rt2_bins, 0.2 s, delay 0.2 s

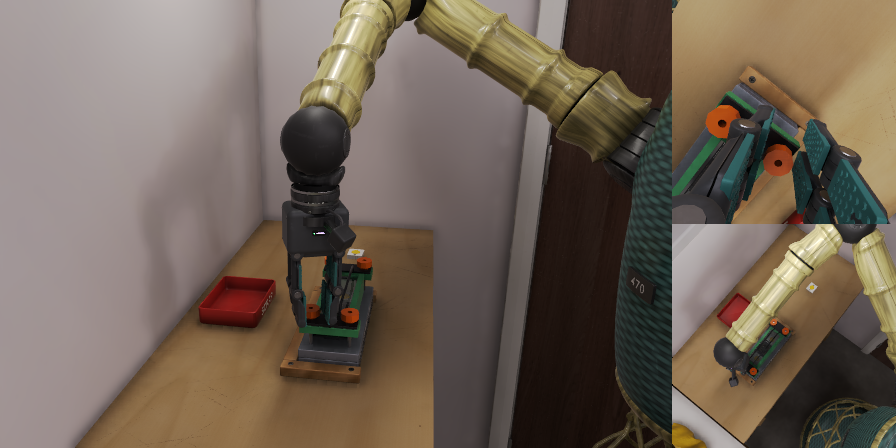R 621 -63 985, 1 1 -100, 98 18 1, 29. Camera 631 663 1364, -5 -94 -34, -100 5 1

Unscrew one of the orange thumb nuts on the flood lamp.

0 134 125 128 128 129 42 167
